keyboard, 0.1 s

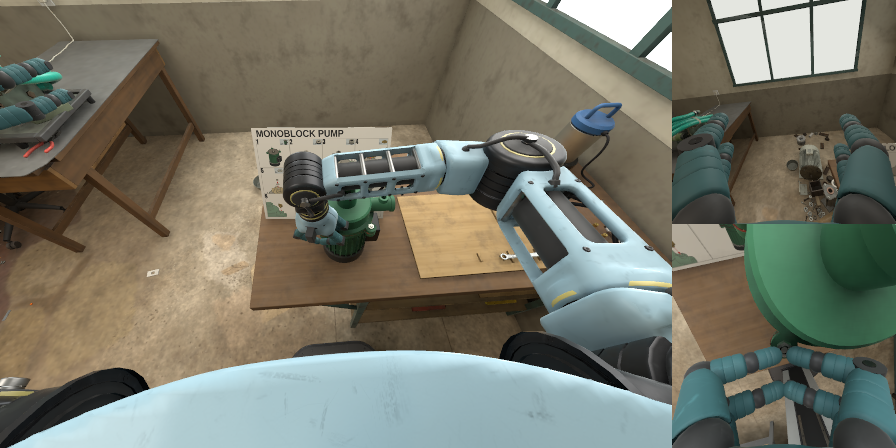R -31 480 266, 8 99 10, 98 -6 -19, 3, tips 19 -9 109, 19 10 110, -19 6 108, -19 -6 108. L -456 147 321, -12 7 99, 98 14 11, 112, tips 19 66 131, 19 -66 131, -19 -66 131, -19 66 131. Base. Camera 674, 0 84 54, 100 0 0

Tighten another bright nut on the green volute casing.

R> a3 w1 i1 e8 x3 thumb 0 4 -5 index 0 -5 -7 middle 0 -4 -7 ring 0 5 -7
